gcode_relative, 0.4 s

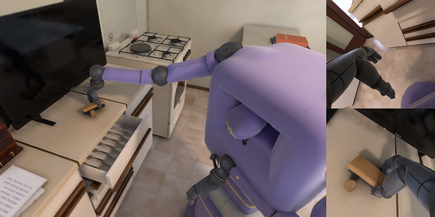R 565 -612 884, -8 25 -97, 31 -91 -26, 38, tips 17 11 106, 26 64 106, 7 64 107. L 279 -29 726, -7 0 -100, -100 0 7, 83, tips 17 11 104, 26 -92 107, 7 -92 107. Camera 621 276 1511, -35 -70 -62, -90 43 2

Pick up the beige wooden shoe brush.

T1 G91 G1 X-14.4 Y42.1 Z-1.6 A0.0 B0.0 C0.0 S22.9
